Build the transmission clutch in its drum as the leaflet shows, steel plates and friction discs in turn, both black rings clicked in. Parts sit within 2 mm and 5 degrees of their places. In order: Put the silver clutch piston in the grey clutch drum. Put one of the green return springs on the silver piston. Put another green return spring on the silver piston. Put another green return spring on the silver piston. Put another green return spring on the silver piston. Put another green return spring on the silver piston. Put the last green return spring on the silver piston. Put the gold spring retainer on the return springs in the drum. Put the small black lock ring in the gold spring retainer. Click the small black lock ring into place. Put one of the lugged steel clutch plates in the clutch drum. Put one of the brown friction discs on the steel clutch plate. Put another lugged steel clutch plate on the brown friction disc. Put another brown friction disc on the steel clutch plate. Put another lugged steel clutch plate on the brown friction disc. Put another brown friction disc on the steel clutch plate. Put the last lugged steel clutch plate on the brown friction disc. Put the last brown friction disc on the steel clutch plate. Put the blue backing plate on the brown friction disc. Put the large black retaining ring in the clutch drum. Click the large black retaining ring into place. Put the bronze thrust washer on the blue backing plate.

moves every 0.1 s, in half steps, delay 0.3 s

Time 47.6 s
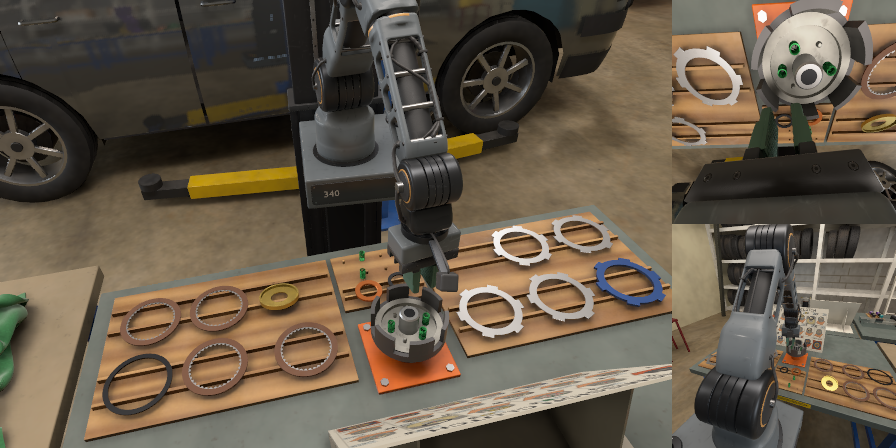C539 R530636387500600500406500466020e513530449

R498544598
R498556590
R496560584
R497558580
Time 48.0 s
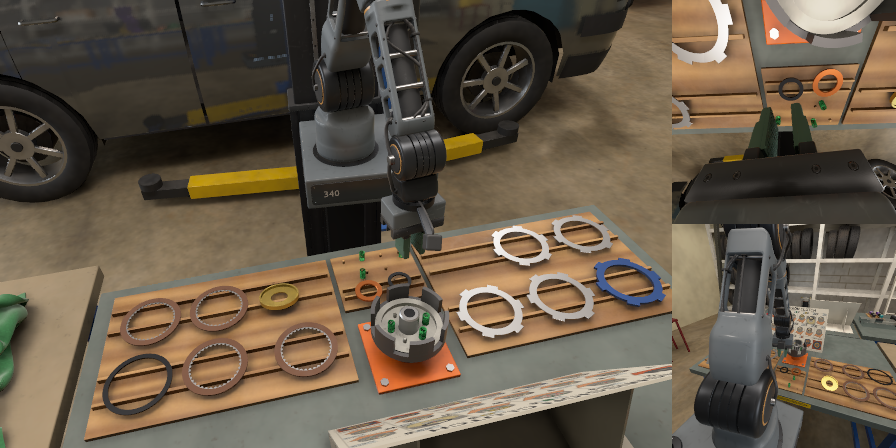C539 R529644412500600500406500466020e513524459

R498544561500500500500
R500528539
R501512518
hold
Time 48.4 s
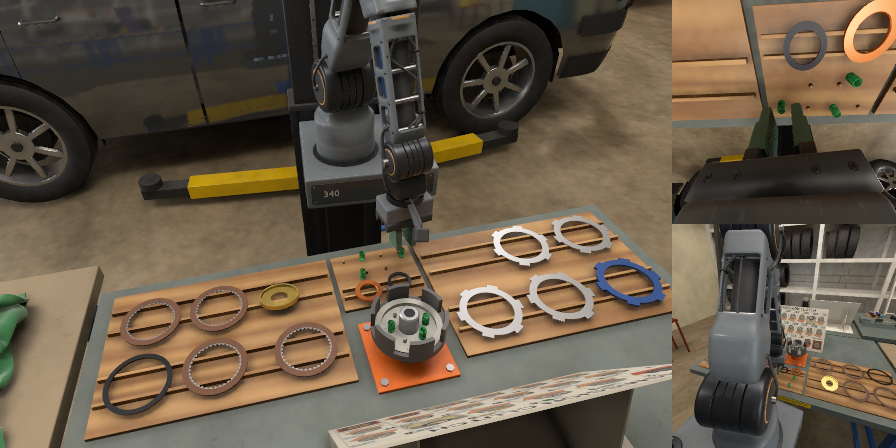C539 R529655427500600500406500465020e516526457

R498500501
hold
R500502500
R500508500
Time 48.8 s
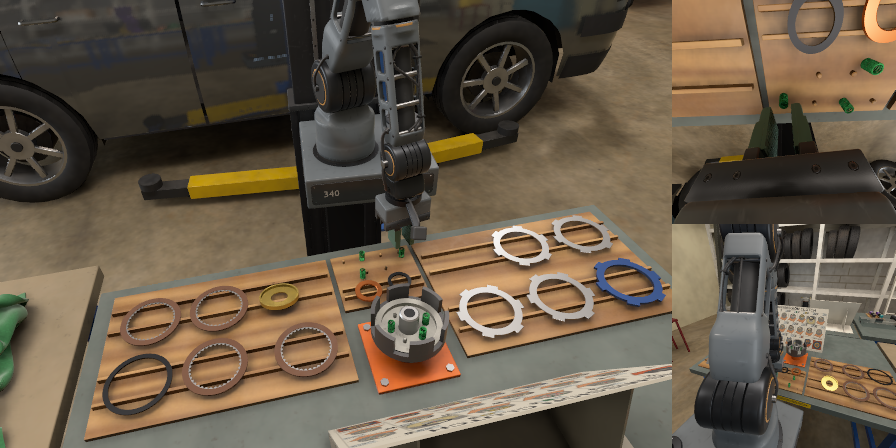C539 R529656429500600500406500465020e517526457

R500516500
R499520498
R499520498
R500512500
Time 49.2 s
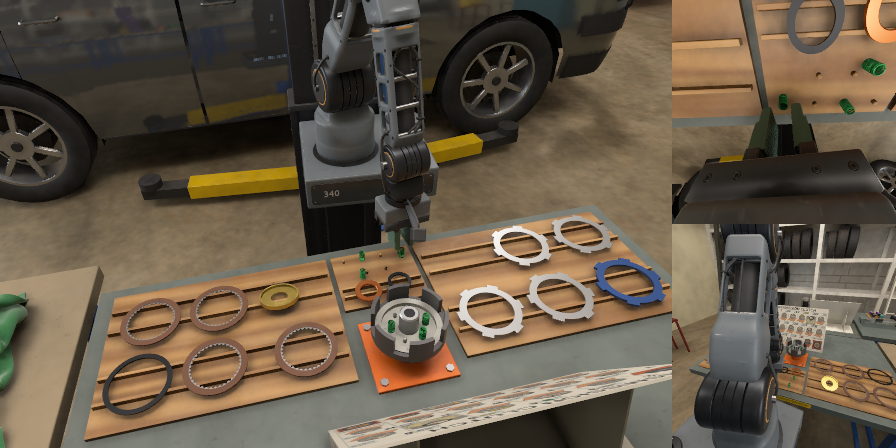C539 R529658429500600500406500465020e518527455

hold
hold
R500500500500500500489
hold
